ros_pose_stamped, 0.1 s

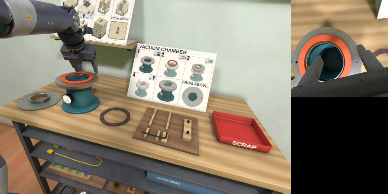R 566 -17 180, 50 -2 -86, -2 -100 1, 72. Base. Camera -45 -267 405, 88 -2 -48, 2 -100 8
pose: {position: {x: 0.5665, y: -0.0169, z: 0.1796}, orientation: {x: 0.966, y: -0.007, z: 0.260, w: 0.007}}
gripper: {position: 0.0718}
base: {forward: 0.0000, left: 0.0000, turn_left: 0.000}

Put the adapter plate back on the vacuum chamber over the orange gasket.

pose: {position: {x: 0.5622, y: 0.0253, z: 0.1844}, orientation: {x: 0.965, y: 0.026, z: 0.260, w: -0.001}}
gripper: {position: 0.1003}
base: {forward: 0.0001, left: -0.0001, turn_left: 0.000}
